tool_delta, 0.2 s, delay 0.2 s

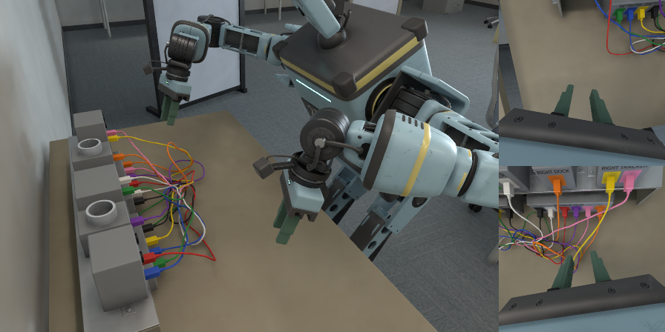R -244 494 1051, -28 94 -21, -59 1 80, 32. L 58 482 546, -30 95 -1, -6 -1 100, 32. Base. Camera 680, 0 53 85, 100 0 0

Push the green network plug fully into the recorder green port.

R434588466504495489500 L500500500500500500500
